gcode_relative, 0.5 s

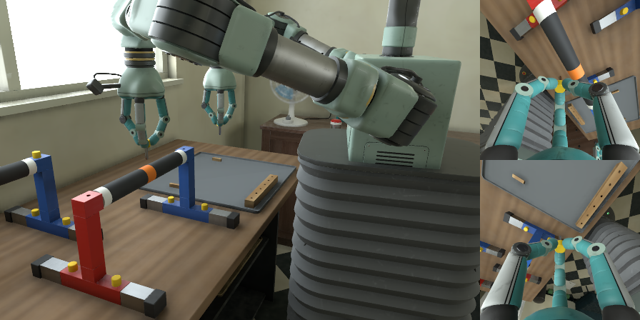R 461 -110 1060, 0 -1 -100, -99 15 0, 10, tips 0 -12 145, 11 6 145, -12 7 145. L 520 215 1080, 0 0 -100, 99 -14 0, 10, tips 0 12 145, 11 -6 145, -12 -7 145. Base. Camera 147 863 1280, 24 -92 -32, -97 -26 2

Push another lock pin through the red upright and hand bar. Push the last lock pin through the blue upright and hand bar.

T1 G91 G1 X45.8 Y92.5 Z13.1 A0.2 B0.0 C-0.1 S30.3
T1 M100 (middle) 1.2 -0.2 -1.3
T2 G91 G1 X38.0 Y98.3 Z-1.1 A0.0 B0.0 C0.0 S30.9
